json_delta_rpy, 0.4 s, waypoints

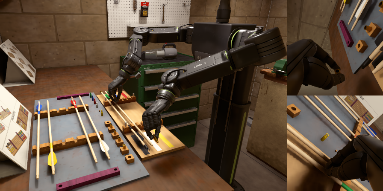R 607 -63 59, -1 0 -100, 100 1 -1, 0, tips 12 35 105, 20 41 105, 6 43 106, -8 34 55, -18 33 49. L 613 342 91, 11 50 -86, -98 -9 -17, 0, tips 14 -31 104, 13 -50 105, 6 -37 58, -8 -34 51, -18 -34 46. Base. Camera 883 832 445, -40 -84 -36, -91 42 1

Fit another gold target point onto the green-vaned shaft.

{"right": {"position": {"x": 0.0, "y": 0.1, "z": 0.3}, "thumb": {"thumb_x": 0.6, "thumb_y": 3.7, "thumb_z": -1.0}, "index": {"index_x": 0.0, "index_y": 0.0, "index_z": -0.4}, "middle": {"middle_x": -0.4, "middle_y": -1.8, "middle_z": -0.9}, "ring": {"ring_x": -0.1, "ring_y": 0.1, "ring_z": -0.4}, "little": {"little_x": 0.2, "little_y": 0.0, "little_z": 0.0}}, "left": {"position": {"x": -15.9, "y": 0.2, "z": -20.5}, "rotation": {"roll": 9.5, "pitch": 3.5, "yaw": -2.6}, "thumb": {"thumb_x": 0.0, "thumb_y": -3.4, "thumb_z": -1.0}, "index": {"index_x": 0.3, "index_y": 3.5, "index_z": -0.2}, "middle": {"middle_x": -0.1, "middle_y": 0.0, "middle_z": -0.1}, "ring": {"ring_x": -0.1, "ring_y": -0.2, "ring_z": 0.0}, "little": {"little_x": 0.2, "little_y": 0.5, "little_z": 0.5}}, "base": {"forward": 0.1, "left": 0.0, "turn_left": 0.0}}
